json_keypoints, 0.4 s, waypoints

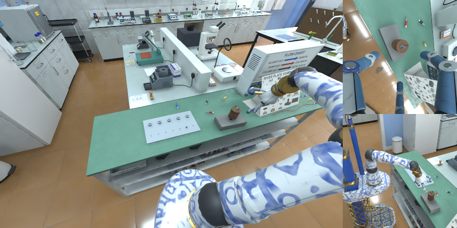R 475 -354 264, 43 4 -90, 70 -64 31, 100, tips 0 -58 146, 50 29 146, -50 29 146. Base. Camera 19 143 732, 67 -7 -74, -10 -99 0
{"arm": {"points": [423.7, -358.5, 372.0, 433.3, -315.4, 245.5, 517.2, -392.3, 282.1], "thumb": [0.0, -57.6, 146.4], "index": [50.3, 28.9, 146.4], "middle": [-50.0, 29.0, 146.5]}, "base": [0.0, 0.0, 0.000]}

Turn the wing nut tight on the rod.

{"arm": {"points": [380.7, -370.3, 378.2, 405.3, -324.4, 254.7, 489.7, -393.8, 303.6], "thumb": [0.0, -57.5, 146.3], "index": [50.5, 29.0, 146.1], "middle": [-50.5, 29.0, 146.0]}, "base": [0.1, -0.1, 0.000]}
